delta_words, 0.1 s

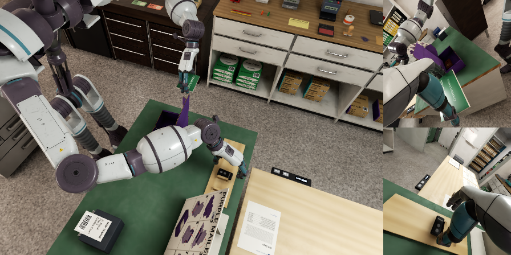R 182 951 488, -1 100 0, 89 1 -45, 90, tips 21 3 153, 30 113 155, 5 113 155. L 6 883 950, 16 99 -4, 29 -1 96, 119, tips 20 13 152, 30 -129 154, 6 -129 155. Base. Camera 1879, 2 81 59, 100 -3 0

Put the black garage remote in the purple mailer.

R left 3 down 13 near 1 ccw 3 close 5t500502500i500499500m500498500 L right 0 close 13t501483504i500510503m500505501 B500500500
